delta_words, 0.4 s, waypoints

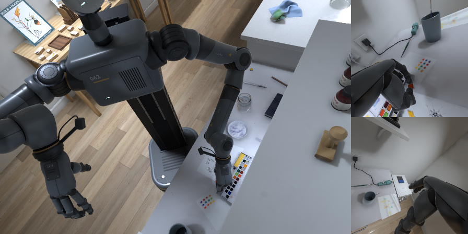R -369 538 154, 0 100 0, 17 0 -98, 96, tips 17 -13 122, 29 106 123, 6 107 125, -18 107 121. L -29 1024 284, -19 98 0, -15 -3 99, 2, tips 17 -31 108, 25 -56 110, 6 -44 70, -13 -41 62. Base. Camera 1796, -19 82 54, 98 22 0

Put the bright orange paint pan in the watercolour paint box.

R right 0 L right 57 up 1 away 26 tipaway 2 ccw 26 tipleft 2 close 2t501497499i500503499m500500501r500500500 B500500500
